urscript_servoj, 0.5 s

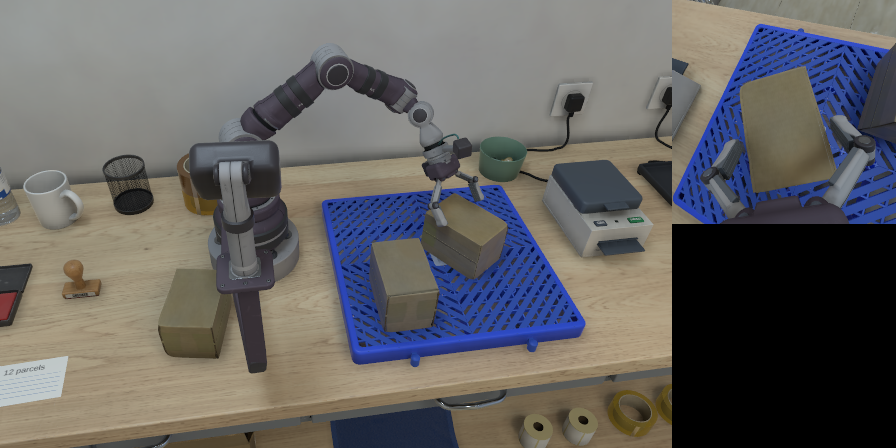R joints -9 47 2 83 41 26 -141, 372 -73 122, 35 -51 -79, -83 -56 0, 92. Camera 32 -794 757, 12 75 -66, 99 -15 1
servoj([-0.1536, 0.8153, 0.0378, 1.4426, 0.7106, 0.4541, -2.4533])
rq_move(0)

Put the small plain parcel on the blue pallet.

servoj([-0.2371, 0.7440, -0.0580, 1.3077, 0.9566, 0.8270, -2.4126])
